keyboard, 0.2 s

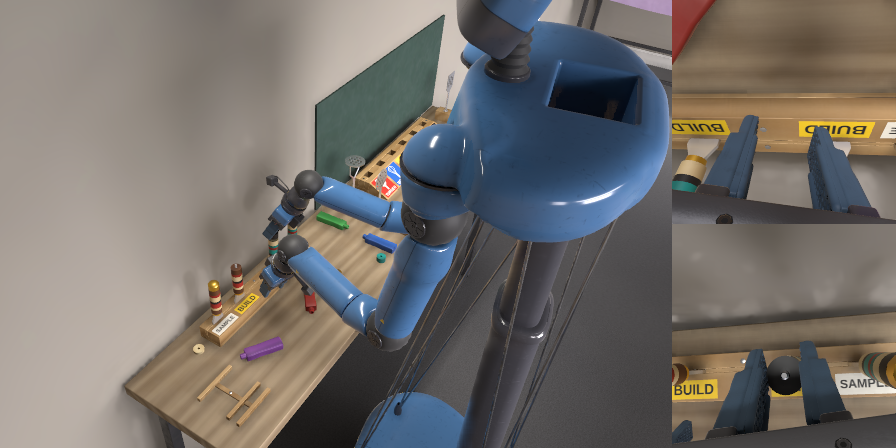R -148 1121 1312, -47 86 18, 45 6 89, 27. L -139 1201 1169, -29 91 31, -73 0 -68, 42. Base. Camera 1296, 2 64 77, 100 -3 0

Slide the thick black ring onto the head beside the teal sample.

R> f4 s1 i2 l1 x27
